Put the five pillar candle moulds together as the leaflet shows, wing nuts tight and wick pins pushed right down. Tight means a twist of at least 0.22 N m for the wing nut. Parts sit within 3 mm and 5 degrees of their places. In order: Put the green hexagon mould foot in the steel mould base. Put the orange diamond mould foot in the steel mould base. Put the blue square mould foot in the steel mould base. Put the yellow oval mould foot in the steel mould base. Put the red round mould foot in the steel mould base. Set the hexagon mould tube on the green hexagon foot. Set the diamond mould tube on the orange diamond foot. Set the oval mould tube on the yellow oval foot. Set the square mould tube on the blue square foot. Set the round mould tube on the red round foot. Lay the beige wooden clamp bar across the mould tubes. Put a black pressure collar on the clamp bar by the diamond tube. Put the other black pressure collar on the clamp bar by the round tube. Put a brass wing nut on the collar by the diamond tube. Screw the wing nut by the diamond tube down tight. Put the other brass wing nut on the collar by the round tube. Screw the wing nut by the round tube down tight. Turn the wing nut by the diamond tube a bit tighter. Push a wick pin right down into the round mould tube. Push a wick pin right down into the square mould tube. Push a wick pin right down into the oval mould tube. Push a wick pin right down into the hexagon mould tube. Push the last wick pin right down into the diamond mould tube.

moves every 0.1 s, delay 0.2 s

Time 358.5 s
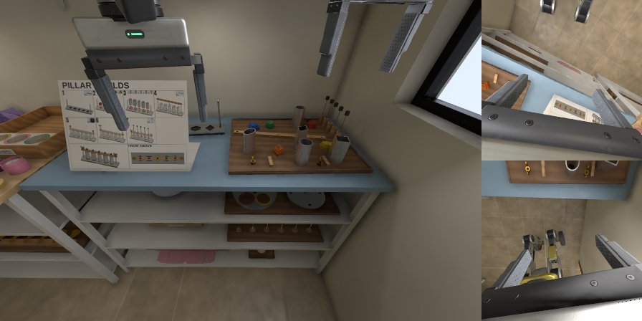C538 R547515327500600500597500524110e594478275 L470531315500600500403500476110e416487270 E486538

hold
R500498500 L500498500
R500493500e500493500 L500493500e500493500
R500486500e500485500 L500486500e500485500
R500480500e500480500 L500480500e500480500
R500476500e499478500 L500476500e501479500
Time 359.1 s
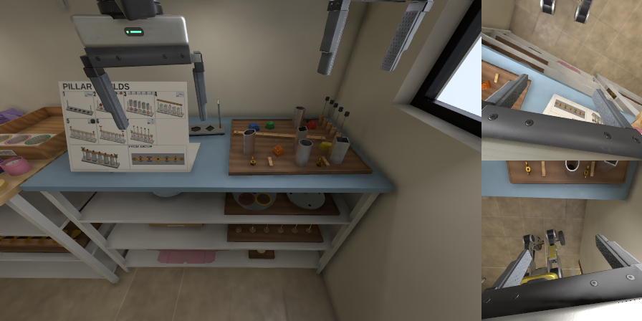C538 R547515327500600500597500524110e594478275 L470531315500600500403500476110e416487270 E486538

R500475500e498478500 L500474500e501478500
R500477500e499479500 L500477500e501479500
R500480500e500480500 L500480500e500480500
R500481500e500480500 L500481500e500480500
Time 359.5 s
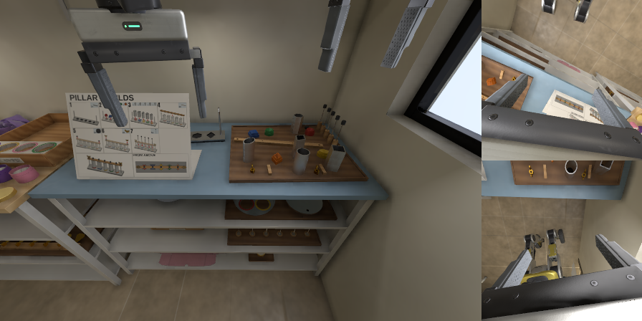C538 R547513327500600500597500524110e594478275 L470529316500600500403500476110e416487270 E486538

R500481500e500480500 L500481500e500480500
R500480500e500480500 L500481500e500480500
R500479500e500480500 L500480500e500480500
R500480500e500480500 L500480500e500480500
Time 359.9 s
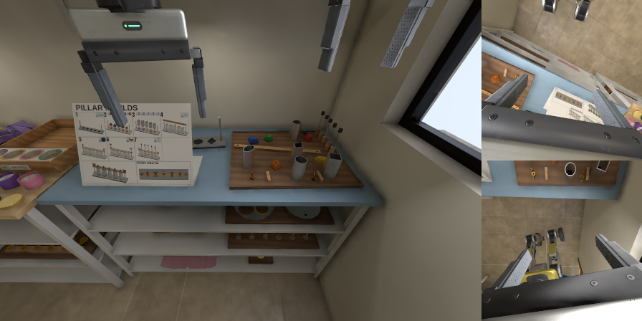C538 R547513327500600500597500524110e594478275 L470529316500600500403500476110e416487270 E486538

R500481500e501480500 L500481500e500480500
R500481500e501480500 L500481500e500480500
R500483500e501481500 L500482500e499481500
R500488500e502483501 L500487500e498483501
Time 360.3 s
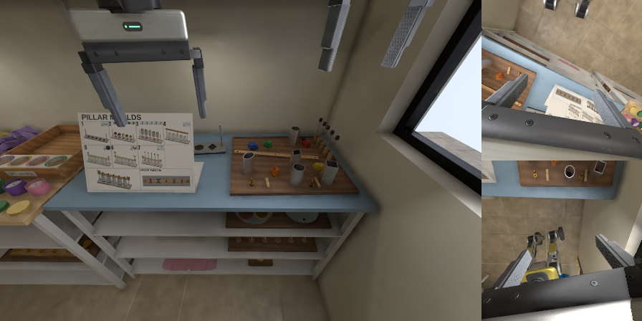C538 R547513327500600500597500524110e594478275 L470530315500600500403500476110e416487270 E486538

hold
hold
hold
hold
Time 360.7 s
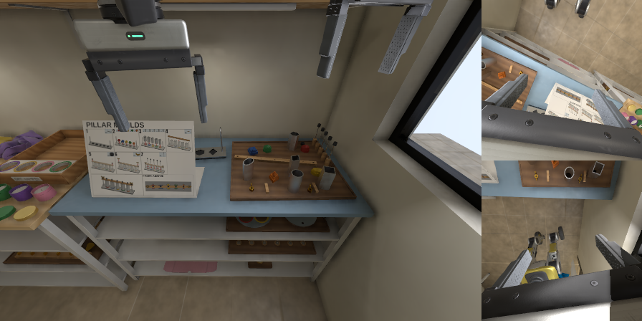C538 R547516327500600500597500524110e595479276 L470532315500600500403500476110e415488270 E486538

hold
R500499500
B504500506
B512500518
B521501533
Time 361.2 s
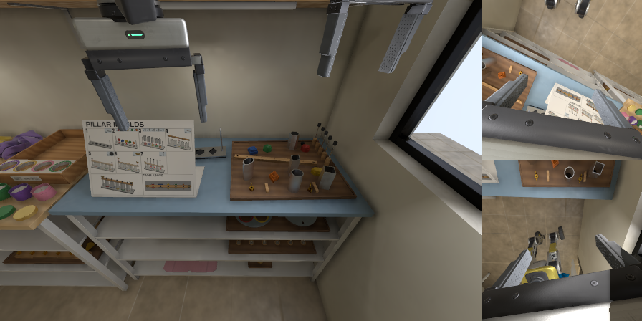C538 R547515327500600500597500524110e594478276 L470531315500600500403500476110e415488270 E486538

R498501503 L498501502 B530501546
B537502556
R498500501 B542502564
B545503570
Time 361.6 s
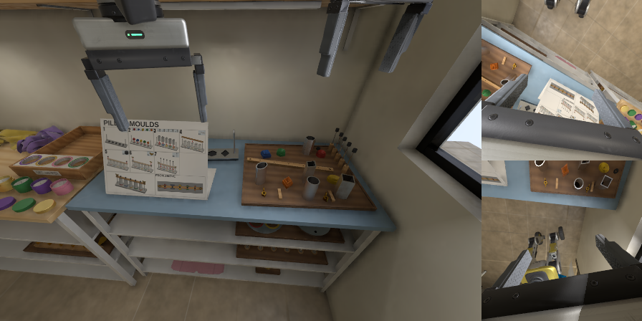C538 R547515327500600500597500524110e592478280 L470531315500600500403500476110e414488270 E486538

L498500500 B547503573
B547503572
B545503569
B541503563
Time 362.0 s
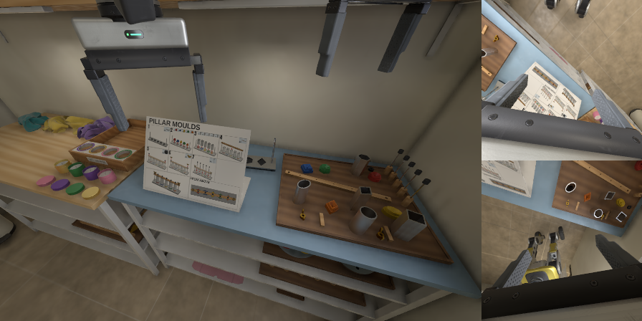C538 R547515327500600500597500524110e592478281 L470531315500600500403500476110e413488270 E486538

B535502555
B528501544
L502499499 B520501531
B511500517
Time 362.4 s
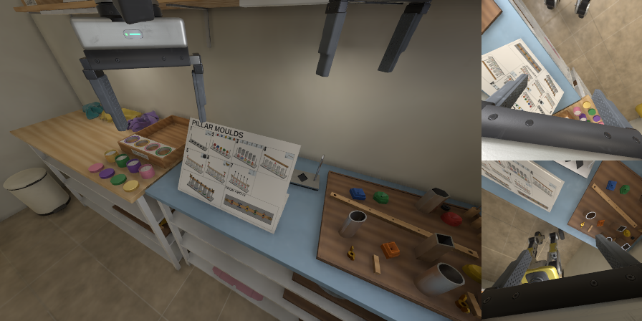C538 R547515327500600500597500524110e593478278 L470531315500600500403500476110e414488269 E486538

R502499498
B499500496
B499500490
B500500486
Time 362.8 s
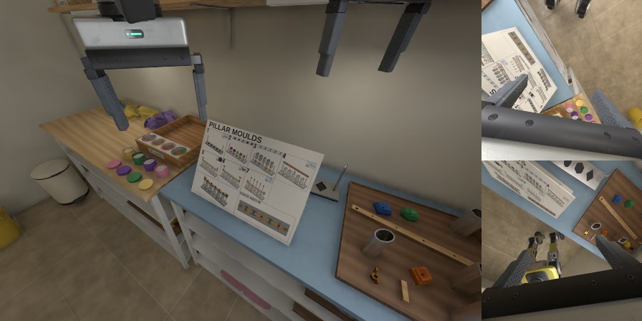C538 R547515327500600500597500524110e595478275 L470531315500600500403500476110e416488270 E486538

B501500482
B501500478
L501500500 B501500473
R501500500 B500500468
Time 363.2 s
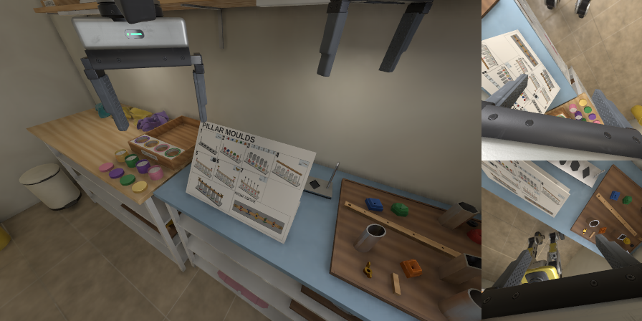C538 R547515327500600500597500524110e595478274 L470531315500600500403500476110e416488271 E486538

B500500464
B500500460
B501500456
B501500451
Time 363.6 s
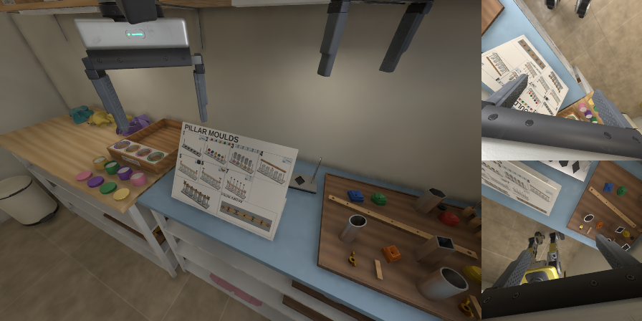C538 R548515327500600500597500524110e595479274 L471531316500600500403500476110e416488271 E486538

B500500447
R501500499 L501500500 B500500444
B500500440
B501500437
